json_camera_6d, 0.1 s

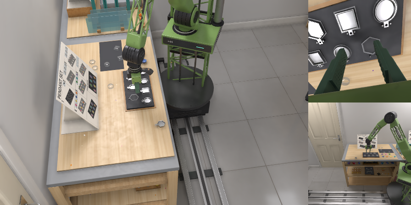R -94 -79 1789, 3 66 75, 14 74 -66, 53. Base. Camera 1359, -3 -66 -75
{"arm": {"position": [-0.094, -0.079, 1.789], "rotation": [0.989, -0.128, 0.073, 0.144, 0.741, -0.656], "gripper": 0.053}, "base": [0.000, 0.000, 0.000]}

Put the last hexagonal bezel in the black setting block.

{"arm": {"position": [-0.061, -0.042, 1.754], "rotation": [0.988, -0.134, 0.078, 0.152, 0.740, -0.655], "gripper": 0.053}, "base": [0.000, 0.000, 0.000]}
